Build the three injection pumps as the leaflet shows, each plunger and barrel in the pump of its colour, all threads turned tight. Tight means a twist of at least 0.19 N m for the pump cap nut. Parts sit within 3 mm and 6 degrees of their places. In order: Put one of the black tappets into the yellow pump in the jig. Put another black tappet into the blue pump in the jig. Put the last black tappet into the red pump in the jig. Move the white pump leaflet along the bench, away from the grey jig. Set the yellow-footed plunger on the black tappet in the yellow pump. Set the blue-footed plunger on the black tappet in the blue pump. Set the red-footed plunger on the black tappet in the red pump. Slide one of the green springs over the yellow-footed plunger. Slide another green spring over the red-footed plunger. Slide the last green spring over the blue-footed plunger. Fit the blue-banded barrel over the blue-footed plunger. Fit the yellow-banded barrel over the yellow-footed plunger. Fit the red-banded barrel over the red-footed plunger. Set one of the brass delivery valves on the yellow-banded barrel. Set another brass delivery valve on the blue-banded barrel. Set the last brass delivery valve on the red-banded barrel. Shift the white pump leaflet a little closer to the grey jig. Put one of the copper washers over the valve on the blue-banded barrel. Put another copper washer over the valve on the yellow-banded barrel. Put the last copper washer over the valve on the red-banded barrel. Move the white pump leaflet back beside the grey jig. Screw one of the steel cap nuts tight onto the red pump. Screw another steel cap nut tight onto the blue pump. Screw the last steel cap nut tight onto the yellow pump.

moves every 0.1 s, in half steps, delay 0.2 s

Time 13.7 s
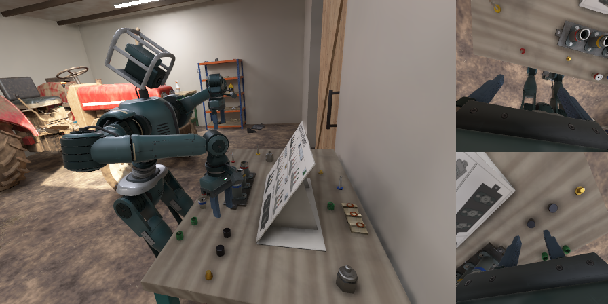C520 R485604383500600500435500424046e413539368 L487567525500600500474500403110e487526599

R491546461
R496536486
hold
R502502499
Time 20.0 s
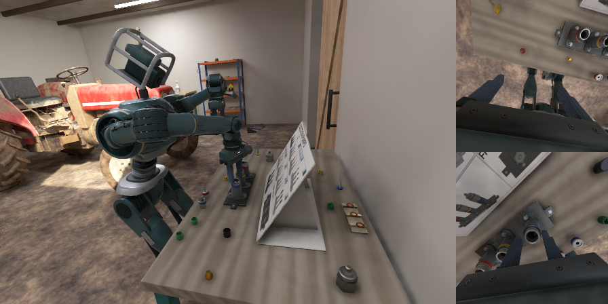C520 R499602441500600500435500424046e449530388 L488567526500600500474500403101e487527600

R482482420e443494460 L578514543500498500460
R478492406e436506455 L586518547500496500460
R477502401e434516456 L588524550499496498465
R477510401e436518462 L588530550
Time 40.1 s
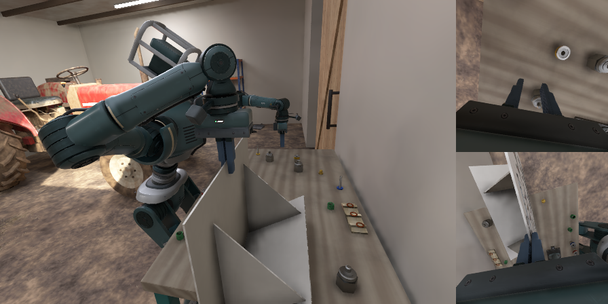C520 R495556360500600500404500528006e426527349 L568604534500600500481500402035e515546588

hold
R504500499
R523500494
R544500488500500500504
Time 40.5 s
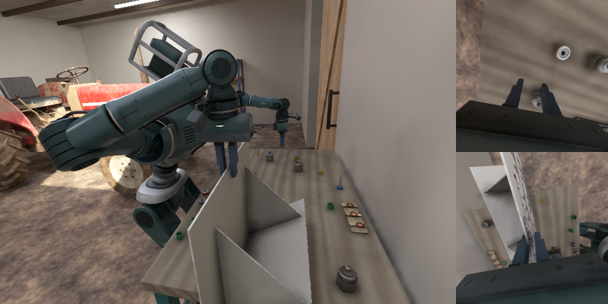C520 R495556359500600500404500528013e426527349 L568604534500600500481500402035e515546588

R555502483
R557506482500500500506
R555510483
R556512485e543478513
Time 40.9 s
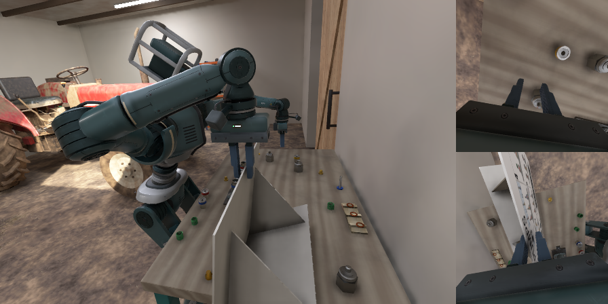C520 R506557356499600500404499528020e434522351 L568604534500600500481500402035e515546588

R556514485498500499500
R554516485498500499506
R553520483
R553522483500500500503
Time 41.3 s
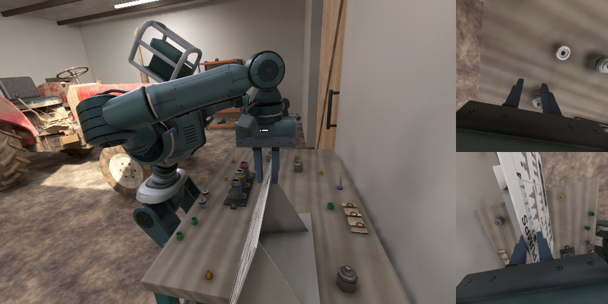C520 R518560353500600500404500528027e444518354 L568604534500600500481500402035e515546588

R552526484
R546524487
R529516492
R510506497499500498500
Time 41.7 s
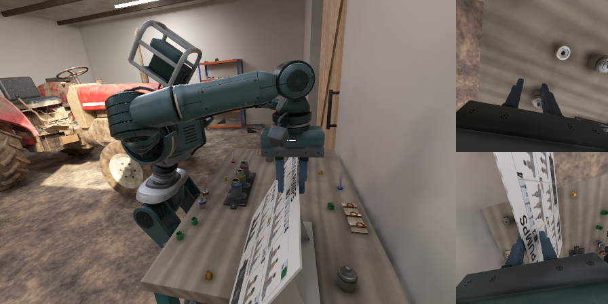C520 R529565349499600500404499528030e455518357 L568604534500600500481500402035e515546588

hold
hold
R500500500500500500526
hold
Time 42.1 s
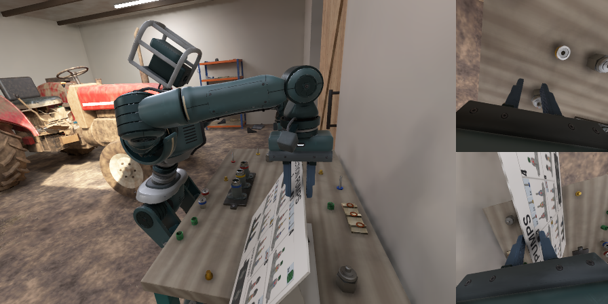C520 R530566349500600500404500528030e456519357 L568604534500600500481500402035e515546588

hold
hold
hold
hold
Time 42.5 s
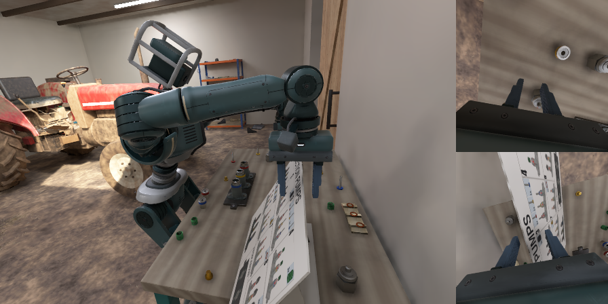C520 R530566349500600500404500528056e456519357 L568604534500600500481500402035e515546588

R500496500 L498498501
R500482500 L486492508
R500464500 L470486521
R499448502 L450480537
R499438502e507472517 L430478548
